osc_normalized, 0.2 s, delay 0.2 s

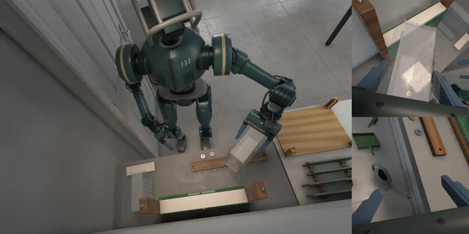R 293 -73 46, 42 60 -68, 83 5 56, 110. L 432 290 395, 46 -41 -78, -66 -75 1, 80. Base. Camera 676 128 1076, -47 -16 -87, -4 99 -16

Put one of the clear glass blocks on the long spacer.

[0.000, 0.000, 0.000, 0.000, 0.000, 0.000, -1.00, 0.107, -0.173, 0.007, 0.002, -0.006, -0.229, -0.22, 0.000, 0.000, 0.000]
